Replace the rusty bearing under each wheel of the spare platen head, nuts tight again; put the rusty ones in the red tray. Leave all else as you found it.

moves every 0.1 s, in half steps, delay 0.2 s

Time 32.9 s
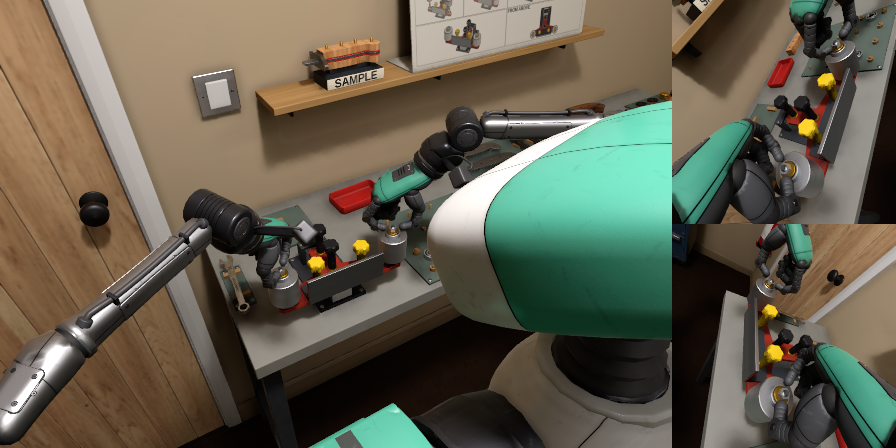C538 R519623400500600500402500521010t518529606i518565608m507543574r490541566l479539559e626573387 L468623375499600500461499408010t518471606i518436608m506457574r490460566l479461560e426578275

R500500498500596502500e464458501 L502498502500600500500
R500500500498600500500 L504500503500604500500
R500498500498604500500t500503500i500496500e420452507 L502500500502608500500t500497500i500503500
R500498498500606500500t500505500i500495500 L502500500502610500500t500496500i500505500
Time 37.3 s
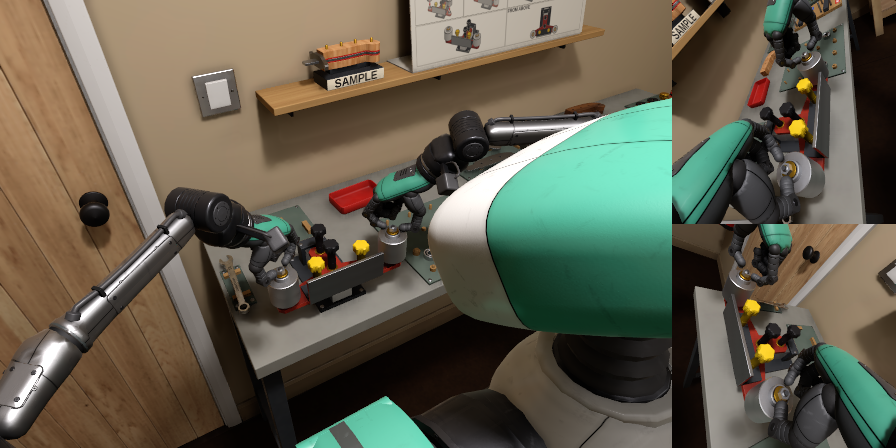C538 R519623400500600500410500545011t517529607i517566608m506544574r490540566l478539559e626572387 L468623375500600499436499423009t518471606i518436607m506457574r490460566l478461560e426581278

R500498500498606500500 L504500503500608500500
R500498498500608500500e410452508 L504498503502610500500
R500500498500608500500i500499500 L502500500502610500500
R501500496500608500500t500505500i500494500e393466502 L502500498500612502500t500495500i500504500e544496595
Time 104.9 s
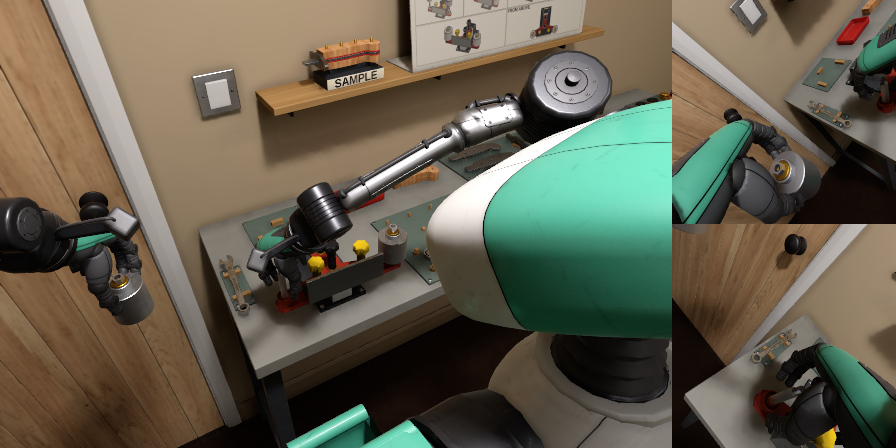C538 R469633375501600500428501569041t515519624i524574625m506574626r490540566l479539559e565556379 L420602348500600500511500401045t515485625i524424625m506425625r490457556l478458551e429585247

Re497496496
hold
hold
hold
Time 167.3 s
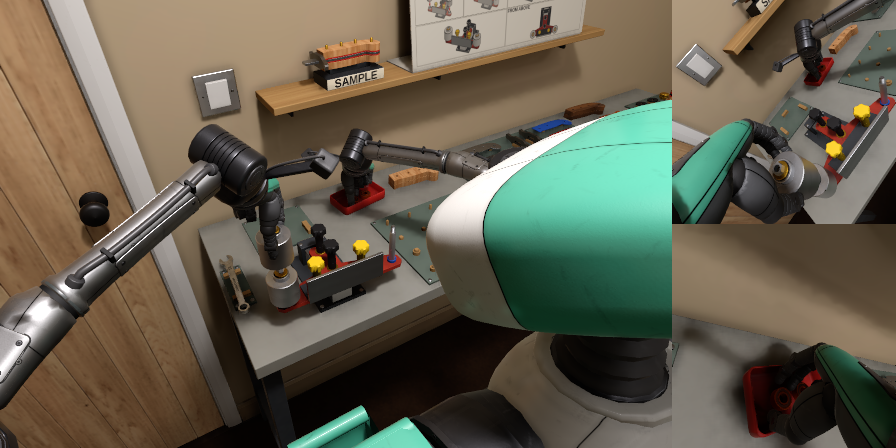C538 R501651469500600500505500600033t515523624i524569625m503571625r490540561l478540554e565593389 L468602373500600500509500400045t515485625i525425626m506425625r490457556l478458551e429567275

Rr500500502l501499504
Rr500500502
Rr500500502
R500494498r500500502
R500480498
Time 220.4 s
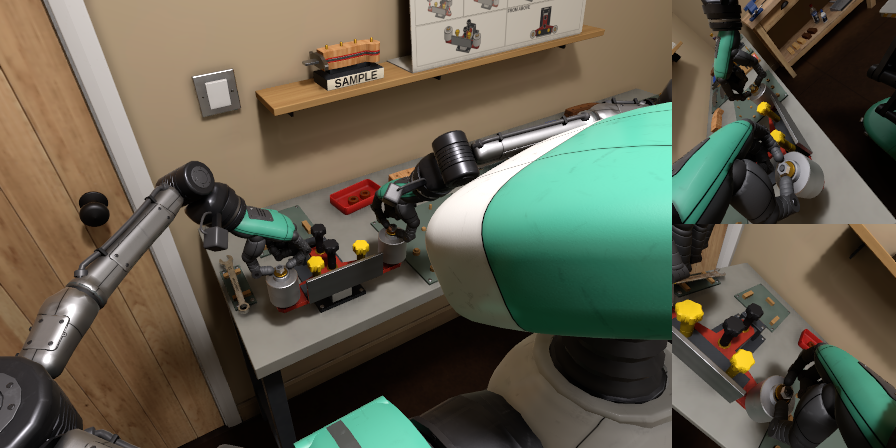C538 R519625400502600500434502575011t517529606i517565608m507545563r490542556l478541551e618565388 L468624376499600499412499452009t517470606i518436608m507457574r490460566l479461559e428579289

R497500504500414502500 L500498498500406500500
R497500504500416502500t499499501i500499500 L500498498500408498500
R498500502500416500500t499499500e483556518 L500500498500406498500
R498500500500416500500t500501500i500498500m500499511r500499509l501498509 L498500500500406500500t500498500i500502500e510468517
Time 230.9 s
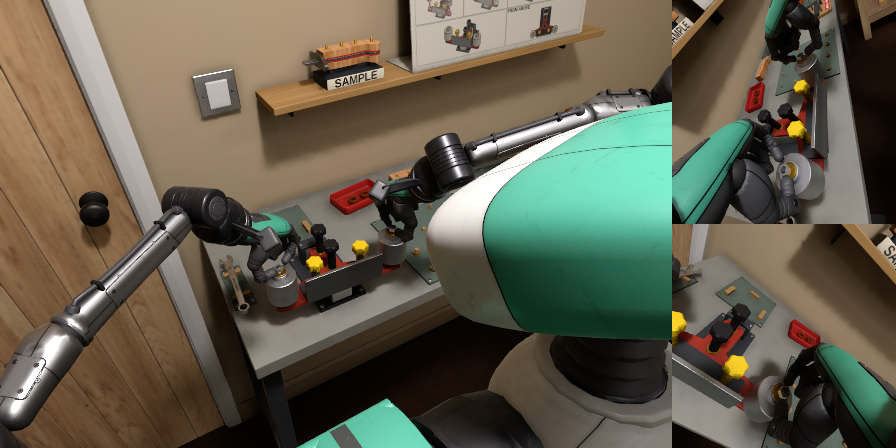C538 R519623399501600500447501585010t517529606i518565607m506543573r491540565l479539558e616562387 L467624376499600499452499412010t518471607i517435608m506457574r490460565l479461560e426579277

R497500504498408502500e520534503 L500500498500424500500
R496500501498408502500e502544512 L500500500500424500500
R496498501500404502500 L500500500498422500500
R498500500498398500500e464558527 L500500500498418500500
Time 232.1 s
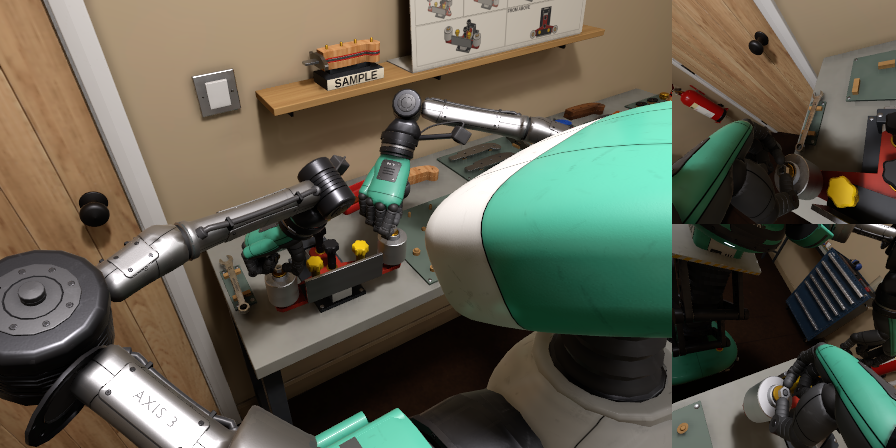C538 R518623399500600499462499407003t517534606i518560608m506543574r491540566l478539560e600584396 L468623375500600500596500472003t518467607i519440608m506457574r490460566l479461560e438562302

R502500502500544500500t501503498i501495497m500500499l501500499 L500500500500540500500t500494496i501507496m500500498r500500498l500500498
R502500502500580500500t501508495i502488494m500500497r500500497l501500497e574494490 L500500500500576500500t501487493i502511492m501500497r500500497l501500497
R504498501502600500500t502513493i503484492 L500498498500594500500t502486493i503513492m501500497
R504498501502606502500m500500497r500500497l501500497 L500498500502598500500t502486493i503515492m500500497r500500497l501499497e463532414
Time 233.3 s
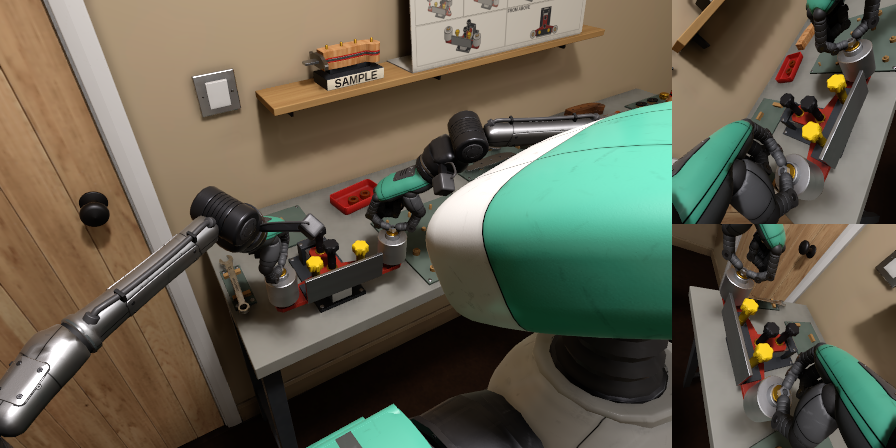C538 R519623400501600499409501541000t517536605i519558608m506543566r490540559l479540553e625574388 L468623376499600499478499403001t518466607i519443608m507457566r490460558l479460553e426577275

R502500498502606502500m500501499r500501499l500501499 L497500504502598498500
R502500498502606500500e406462508 L499500504502600498500
R500500498502582500500t501507497i502492496 L499500504500578498500t500492496i501508496
R500500500500542500500t499500500i500499500m500499501r500499501l500499501 L499500504500540498500t499500500i500501500m500501501l500500501
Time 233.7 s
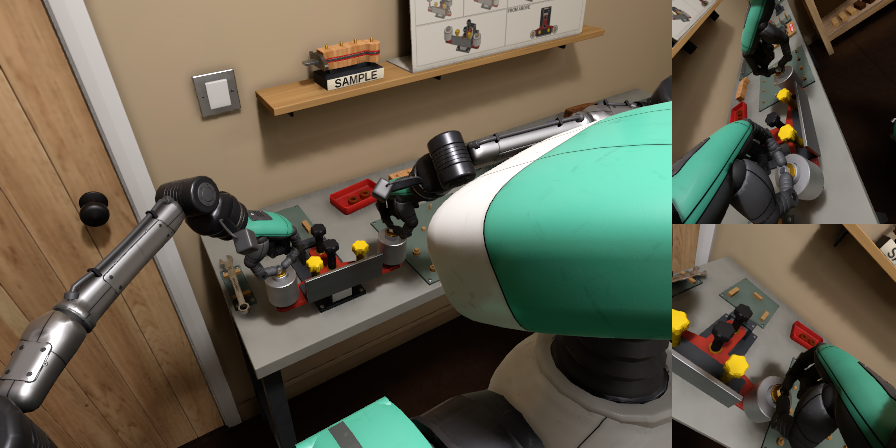C538 R519623399500600499462501593000t518536606i518558608m506544564r490541557l478541552e613566389 L468623376499600500420499440002t518466607i519443608m507456563r490458557l478459551e426580283

R500500500500512500500t500499500i500501500 L499498504500512500500t499501500i500499500
Rt500499500i499502500 Lt499502500i500498500
Rt500498499i499502499 Lt500503500i500498499
Rt500497500i499502500 L500500500t500503500i500497499r500501500
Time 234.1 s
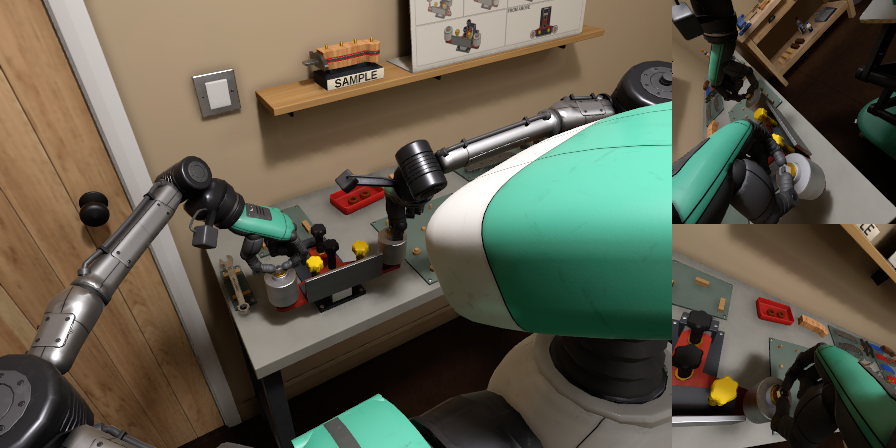C538 R519623399500600500500500600002t517534606i518559608m506543564r490541557l478541552e602563390 L468623376500600501404500472003t519467607i519442609m507457563r490458557l478458552e428582291

Rt500494500i499505499m500500504r500500502l501500502 Lt499504500i499494500m500500504r500501504l500500501
Rt500496501m500500506l500500503 Lt499502500i499495500m500500506l501503503
Rt500499501i500503500m500500506r500501504l500500503 Lm500500506l501501503
R500498498m500500505r500500504l500500503 L500500498t500499500m500500506r500500505l501502504
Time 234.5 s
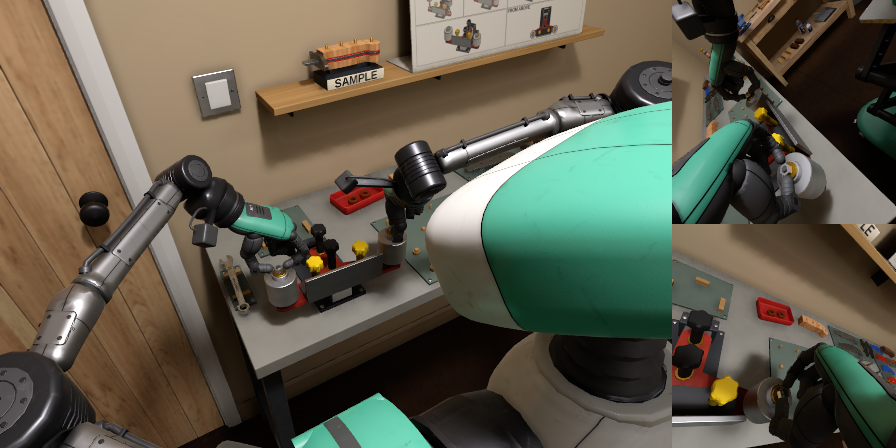C538 R519623399501600500500500600007t517530606i518562608m506543565r490540558l478540553e602563390 L468623376500600500404500472008t518471607i518438608m507457565r490459558l478458552e428582291

R500496498m500500504r500500502 Ll501502503
Rr500500502 Lm500499503r500500504l501501503
Rr500500502l500500501 Ll500500502
Rm500501501
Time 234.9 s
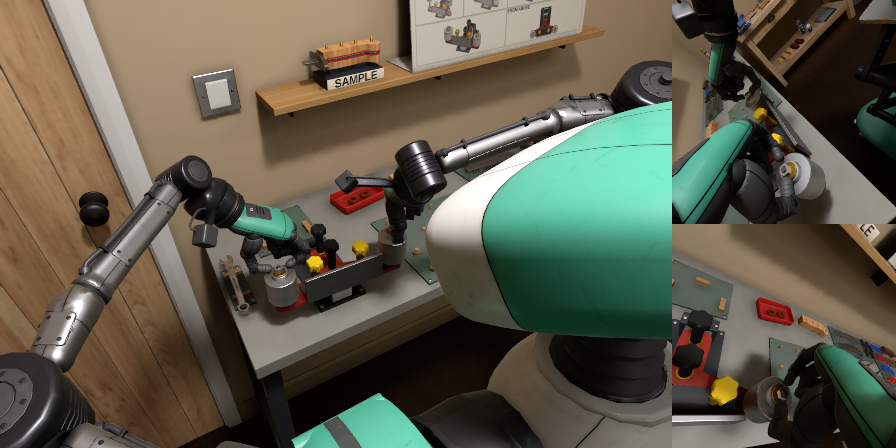C538 R519623399501600500500500600010t517529607i518565608m506543573r490540563l478540557e602562390 L468624376500600500404500472010t518471607i518435608m507457573r490460564l479462557e428582291

R500500500500494500500r500500502 L500498500500494500500
R500500500500458500500l501499502e541508497 L498498498500460500500l500499501e492490467
R498500502500418500500 L498498498498424500500
R500498500500400500500r500500501 L501498496500406500500
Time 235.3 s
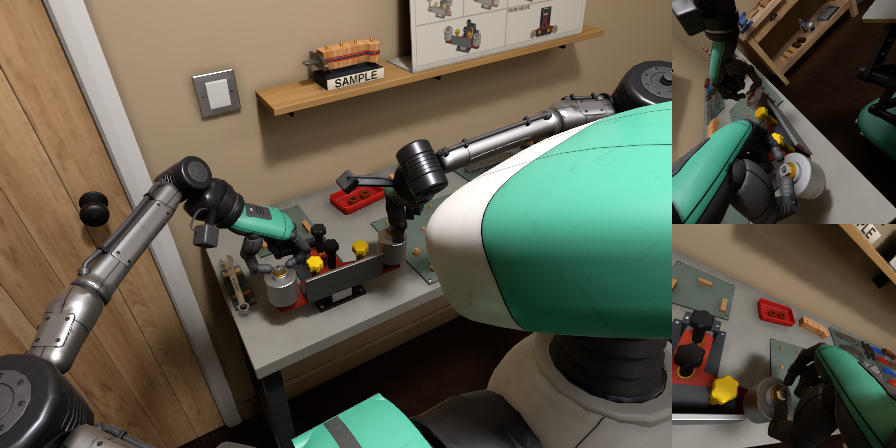C538 R519623399501600500487500599010t517529607i518565608m506544574r490540565l478540558e606563390 L467624376500600500408500461010t518471607i518435608m507456574r490459565l479461559e427581288

R502498500500396500500e582538489 L501498496500404500500e496482437
R500500502500398500500 L500498498500406500500
R499498504500400500500 L500498500500406498500
R497500504500402500500 L500500498500408498500
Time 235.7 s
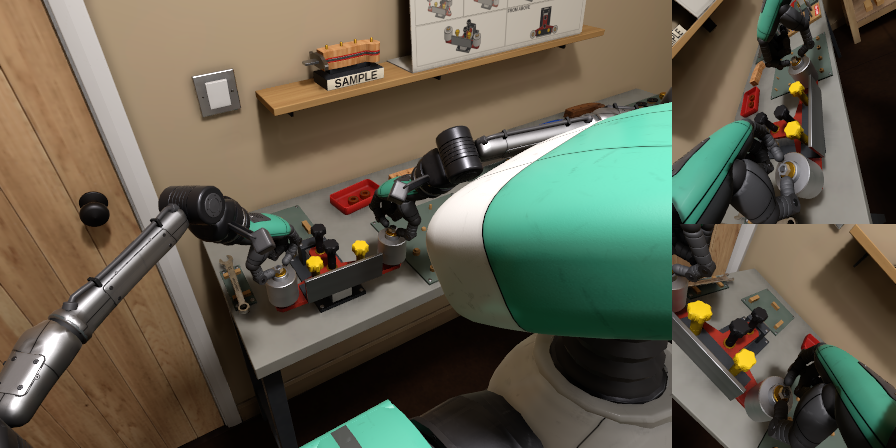C538 R519623399501600499423502564010t517529607i518565608m506544575r490540566l479539560e622571388 L467623375499600499454499411010t518471607i518435608m507456574r490459565l479461560e426577276

R497498504500404502500 L498500498500410500500
R498500502500404502500e488526511 L500500498498408500500e510466530
R498500502500402502500i500499500 L500498500498408500500i500501500
R498498500500400500500t500505500i500495500 L500498500500406500500t500495500i501505500r500500501
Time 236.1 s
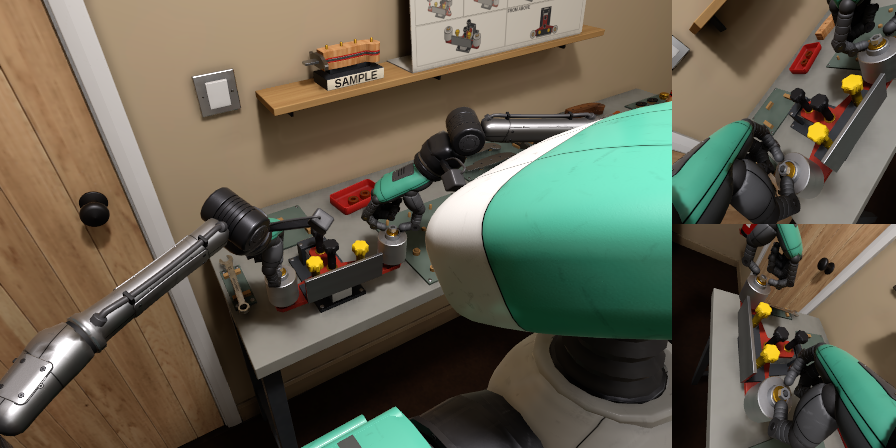C538 R518623400501600500400501507010t517529607i518565608m506544575r490540566l479539560e625576388 L467623375500600500511500401010t518471607i518435608m507456574r490459565l479461560e427575276

R498500500500398500500e432520525 L500500500500404502500e530454575
R496500497500424500500i500495500 L500500498498426502500i500505500
R498500500500466500500i501495500 Li500505500
Rt500496500i501495500 Lt500503500i500505500
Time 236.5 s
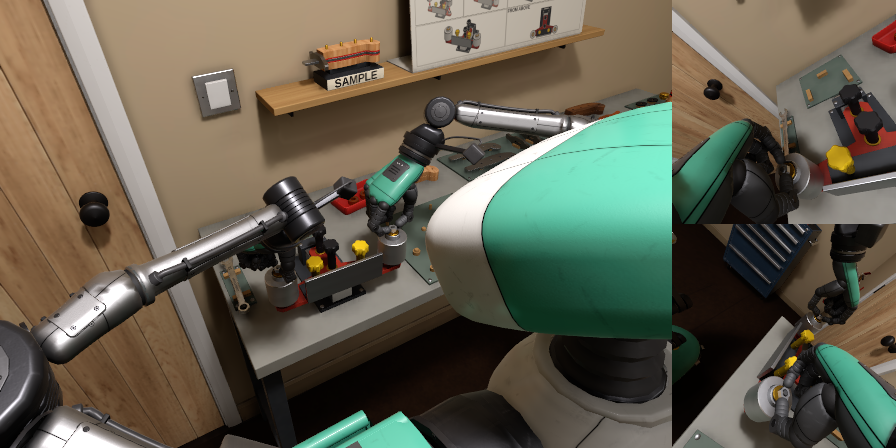C538 R518623400500600500420500440004t517533607i518561608m506544575r490540566l479539560e615581393 L467623375500600501571500429004t518467607i518439608m507456574r490459566l479461560e431566288

R500498498500504500500t500500498i500497498m500500499 L500498498500504500500t500502499i500501499
R502498500500532500500t501507496i502492495m500500497r500500497l500500498 L500500500500520500500t500495497i501506496m500500499r500500498l500500499
R504500503500570500500t502514493i503488492 L502500500500544500500t501488494i502511493m500500497r500500497l500500497
R504498501500594502500i503487492m500500497r500500497l501500497e564478476 L502498498500558500500t502486493i503513492m500500497l501500497
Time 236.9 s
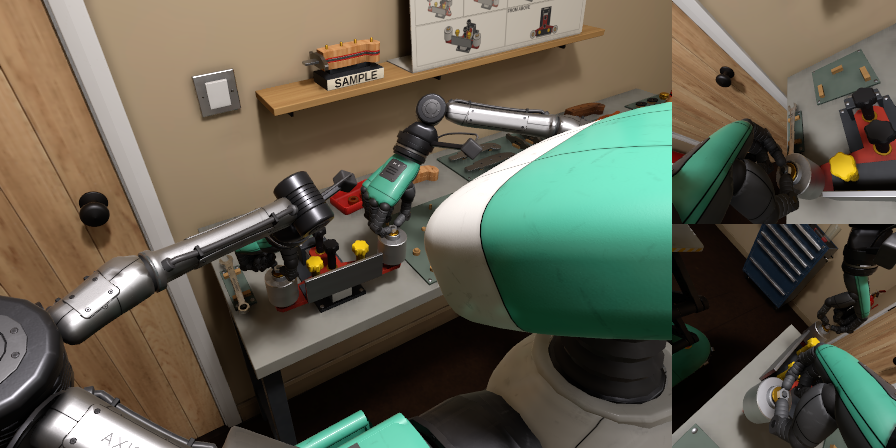C538 R517623399501600500423501436004t518532606i518558608m506544574r490540566l479539560e612582394 L467623375500600500574500433004t517468606i518442608m507456574r490459566l479461560e433564291

R506500499500602502500t501514493i499485491m500500497r500500497 L500498498500562500500m500500497r500500497
R504498497502600502500t502514493m500500497l501501498 L500498500500562500500t502485492i503515491m500500497r500500497l501499498
R504500499502598502500i503484490m500500497r500500497l500500498e521464483 L500498500502560500500m500500497l500500498e489518458
R504500497500596502500m500500497r500500497l500500498 L502500500502560500500m500500497r499500497l500500498
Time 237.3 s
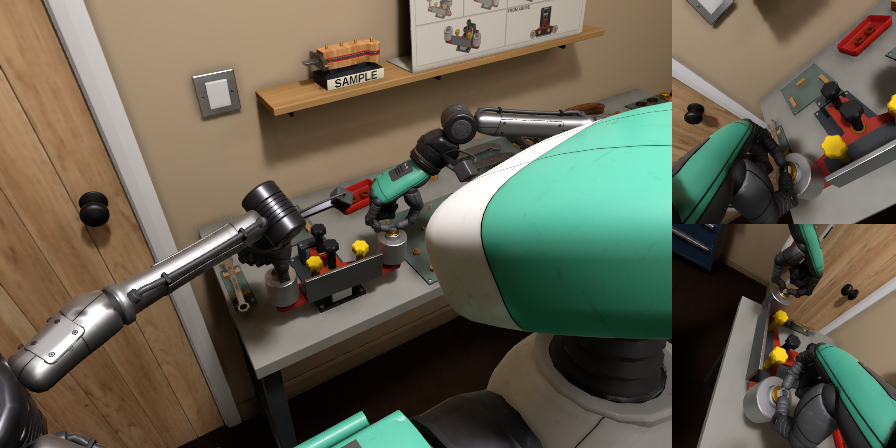C538 R518623400501600500400501508001t517535606i520558608m506544569r490540562l479540556e625577388 L467623375500600499535499406002t518466606i518442608m507456570r491459562l479460556e428571280

R504500497500598502500 L502500500502560500500m500500497l500500498
R503502496500600500500m500500497r500501497l500501498 L502500500500562500500m500500497r500499497l500499498
R503502496500602500500e432456509 L502500500500562500500
R503502496500604500500 L502500500500564500500m500500497r500499498l500499498
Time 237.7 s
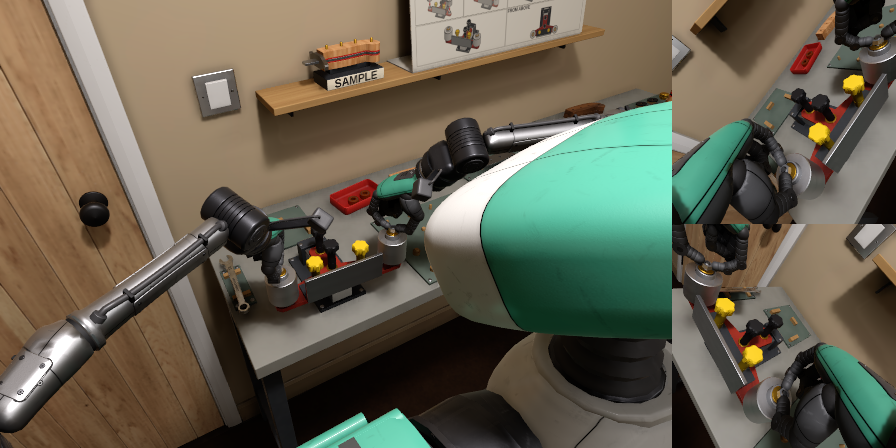C538 R519623400500600499424501565001t517535606i519558609m506544566r491540559l479540554e624571387 L467623376500600500497500400002t517466606i519442608m507456566r490460559l479460554e427573276

R501502496500606500500t503513493m500501498r499501499l500501498e400456505 L502500500502564500500
R501500496500606500500 L502500500502564500500
R501500496500606500500 L502500500500566500500m500499499r500499499l500499499
R499500496500594498500t502509496i502489494e408488496 L502500500500558500500t501490495i501510494m500499500
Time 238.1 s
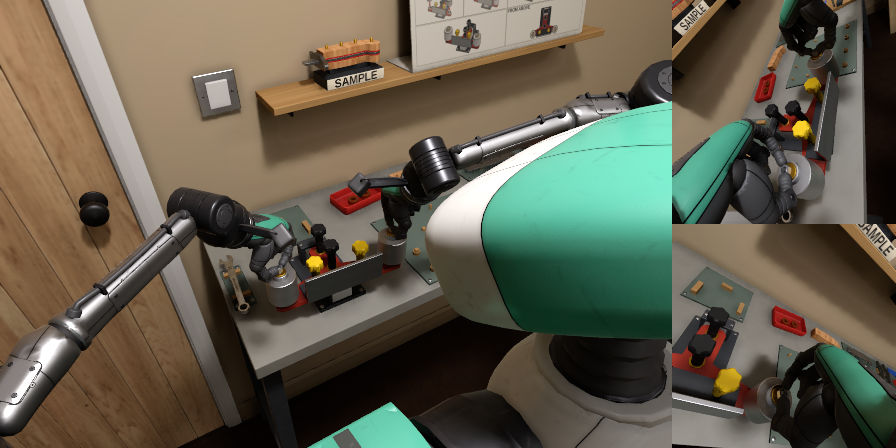C538 R519623399500600499491501600002t517535606i519558609m506545564r490542557l478541552e608562389 L467623376500600500452500412002t517466606i519442608m507456563r490459557l478459552e426577276

R499500496500556498500t500502499i500497499l500500501e443484490 L500498498502534500500t500498499i500503499m500500501r500500501l500501500
Rt500499500i499501500m500500501 L500500498502512500500t500501500i500499500m500501501r500501501l500501501
Rt500498500i499502500 L500500500t500502500i501498500m500501500
Rt500497500i500502499 Lt500503500i500498499
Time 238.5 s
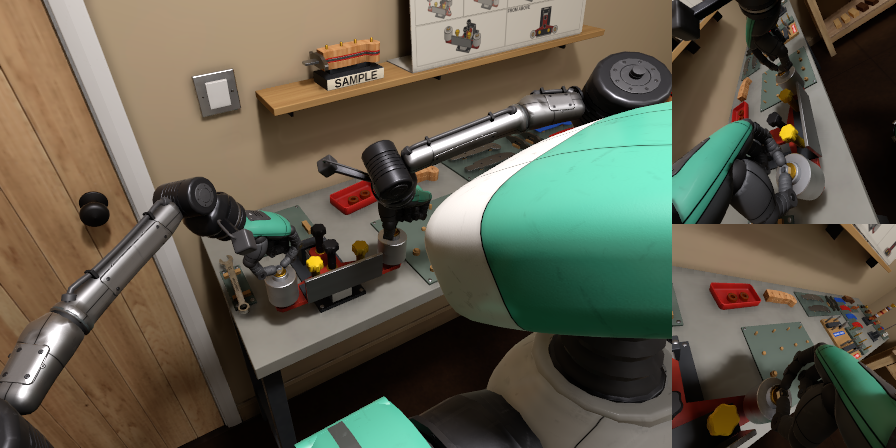C538 R519623399500600500543500590003t517534606i519558609m506545563r490542557l478541552e590558388 L468623376501600500426501433002t517466606i519442609m507456563r490458557l478459551e426580281

Rt500497500i500502499 Lt500503500i500498499
R500500500t500496500i499506499m500499502r500500502l500500501 Lt500504500i499494500m500500503r500500502l501500501
Rm500499505r500499504 Lt500502500i499495500m500500506r500502503l500500503
Ri499503500m500500506l501498504 Lm500500506r500501506l500500503
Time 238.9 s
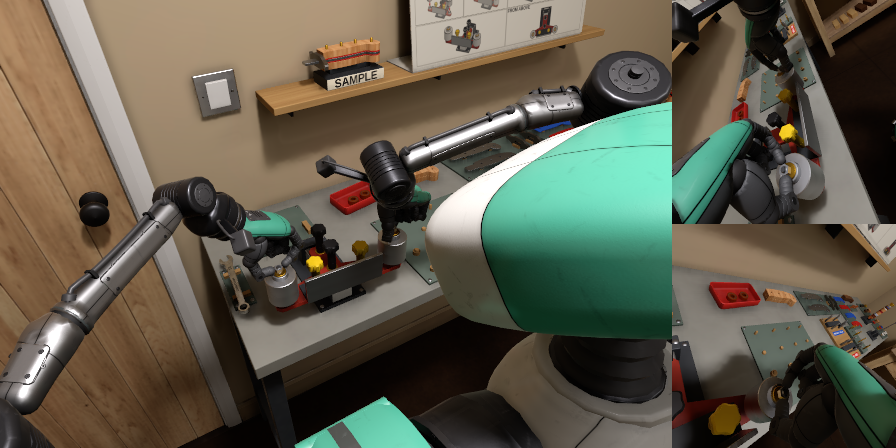C538 R519623399500600500543500590008t517530606i519562608m506545564r490542557l478541552e590558388 L468623376501600500426500433008t517470606i519438608m507456564r490459558l478459552e426580281

R502500500500468500500t500500501m500500506r501497504l501499503e526496499 L500498498500480500500m499500506l500500503
R502500502500424500500m500500505r500498504 L498498498500450500500m499500505
R504498501500398500500i500499500r500499503l501498503 L500498498500432500500m500500504r500500502l500500502e502478468
R504498501502390500500m500500502l501498503e607528500 L502498498500428500500r500500502l501502503
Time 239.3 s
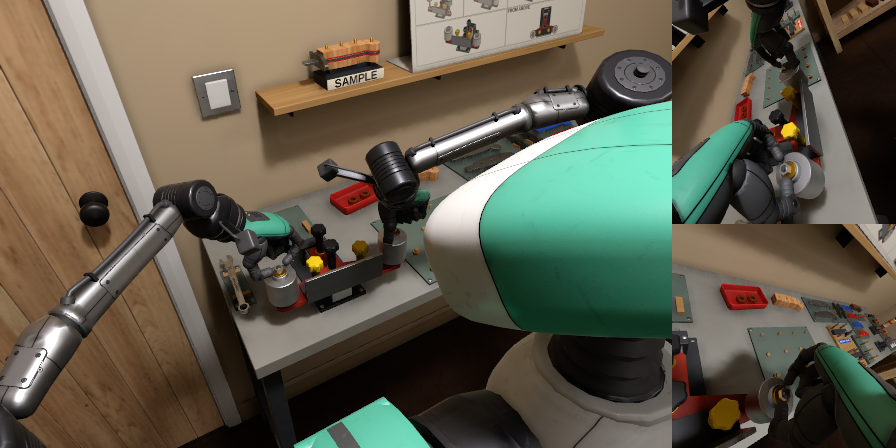C538 R519623399501600499528500596011t517529606i518565608m506544571r490539562l478540555e592558388 L467624376501600500434500425010t517471606i518435608m506456571r490460563l478459556e426580280

R500498502502388500500r500501501 L500498498498428500500
R498498502500388500500r500501501e596542491 L500500498498428500500l501501502
R498498502500392500500r500501501l500501501 L500500500500432500500
R498498502500400500500r500501501 L500498500500436500500
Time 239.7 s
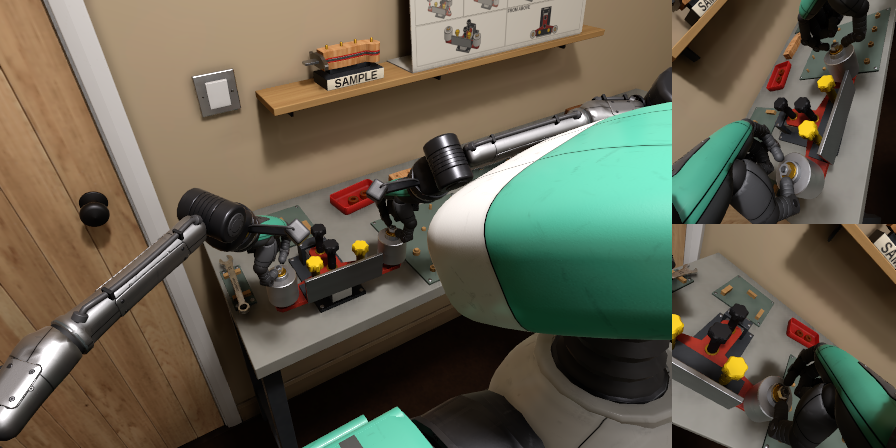C538 R519623399501600499441501581010t517529607i518565608m506544574r490539565l479538558e618566388 L467623375500600499487499401010t517471606i518435608m506456574r490460566l479461559e427574274

R497498504500404502500 L500498498500436500500
R497498504500406502500 L500500498500438500500
R498498502500406502500 L500500498498438500500
R498498500500400500500e471556524 L500500500498436500500e520464549
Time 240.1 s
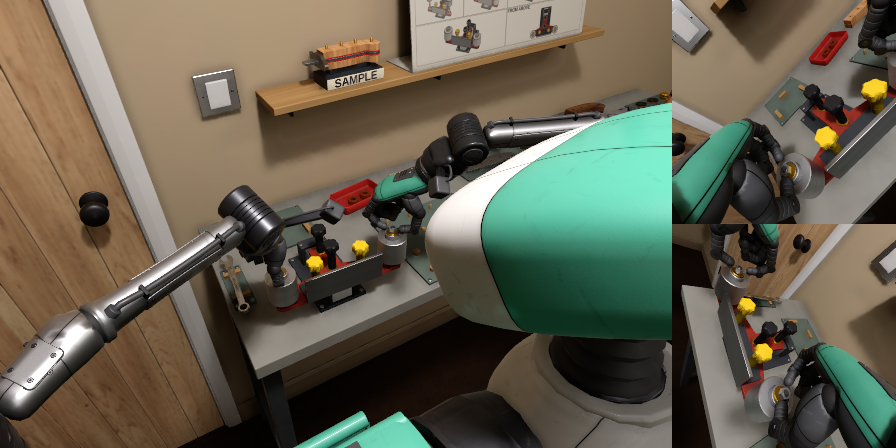C538 R519623399501600500405501530010t517529607i518565608m506544574r490540566l479539559e625572387 L467623375500600500528500404010t517471606i518435608m506456574r490460566l479461559e428571277

R498500500498394500500 L502500500500432500500
R498502500498390500500 L502498500500428500500
R496500499500388500500t500503500i500497500 L502500498498428500500t500497500i500503500
R496498497500388500500t500505500i500495500e401506519 L502500498498428500500t500495500i500505500e536476563
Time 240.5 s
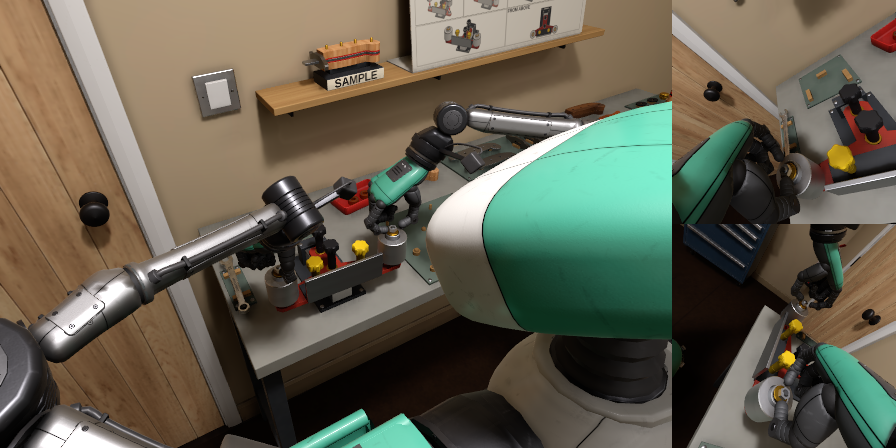C538 R518623399501600500410501457010t517529607i518565608m506544574r490540566l479539559e620582391 L467623375500600500570500428010t517471606i518435608m506456574r490460566l479461559e431565287

R496498497500396498500i500495500 L502500498500434500500i500505500
R498498498500434498500i501495500 L502498498500460500500i500505500
R500500498i501495500 Li500505500
R502500498502500500500t500497499i500499499 Lt500502500i500505500
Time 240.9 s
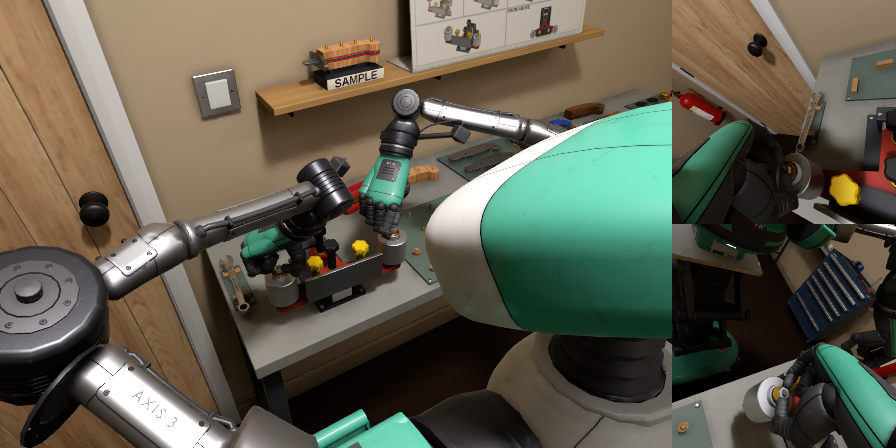C538 R517623399500600499465499406004t517533607i518560608m507544574r490540566l479539559e601585396 L467623375500600500595500470004t517467606i518440608m507456574r490460566l479461559e438561300

R502500500502512500500t501503497i501495497m500500499r500500499l500500499 L500500500500508500500t501499499i501503498
R502500502500546498500t502510494i502490493m500500497r500500497l500500497 L500500500500530500500t501493496i502508495m500500498r500499498l500500498
R502500502500584500500t502514493i503486492e580494491 L500500500500554500500t502487493i503512491m500500497r500500497
R504500503502602500500m500500497r500500497l501501497 L502500500500564500500t501487493i502513492m500500497l501500497
